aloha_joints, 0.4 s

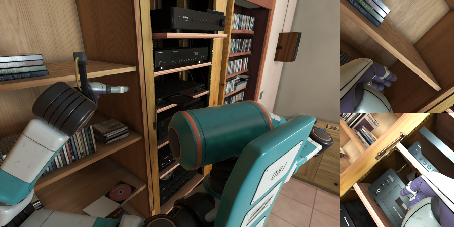R joints 98 100 -76 131 106 -40 -10, 406 -287 324, 46 22 -86, 65 57 50, 65, tips 15 -10 122, 16 103 119, 7 36 86, -9 31 78, -18 32 71. L joints 93 51 -10 130 -97 98 -49, 327 163 614, 42 -90 -14, -90 -43 7, 93, tips 15 10 122, 21 -103 119, 4 -105 123, -13 -106 119, -28 -102 98. Torso joints 680. Camera -184 314 740, 75 -54 -38, -59 -81 -1
[1.618, 0.892, -0.172, 2.264, -1.702, 1.712, -0.854, 1.00, 0.015, 0.010, 0.122, 0.021, -0.103, 0.119, 0.004, -0.105, 0.123, -0.013, -0.106, 0.119, -0.028, -0.102, 0.098, 1.709, 1.750, -1.334, 2.291, 1.843, -0.690, -0.174, 0.70, 0.015, -0.010, 0.122, 0.016, 0.103, 0.119, 0.007, 0.036, 0.086, -0.009, 0.031, 0.078, -0.018, 0.032, 0.071, 0.680]

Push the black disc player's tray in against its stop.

[1.611, 0.892, -0.169, 2.269, -1.704, 1.712, -0.854, 1.00, 0.015, 0.010, 0.122, 0.021, -0.103, 0.119, 0.004, -0.105, 0.123, -0.013, -0.106, 0.119, -0.028, -0.102, 0.098, 1.897, 1.958, -1.335, 2.398, 2.000, -0.584, -0.282, 0.70, 0.015, -0.010, 0.122, 0.016, 0.103, 0.118, 0.007, 0.036, 0.086, -0.009, 0.031, 0.078, -0.018, 0.032, 0.071, 0.682]
